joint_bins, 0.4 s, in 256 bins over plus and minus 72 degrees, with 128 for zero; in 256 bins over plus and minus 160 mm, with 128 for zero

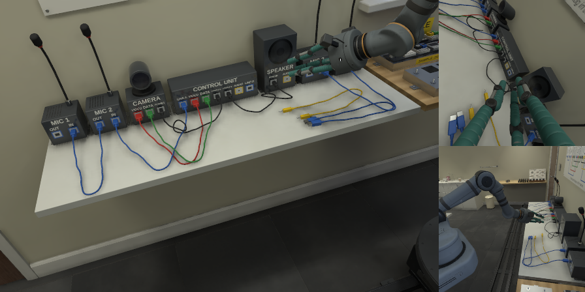R joints -86 97 60 100 17 -50 102, 698 19 923, 87 -21 -46, 44 -11 89, 28. Torso joints 771. Base. Camera 483 929 1389, 38 -68 -63, -91 -41 -11

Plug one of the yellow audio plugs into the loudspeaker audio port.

128 128 128 128 128 128 128 56 128 112 114 128
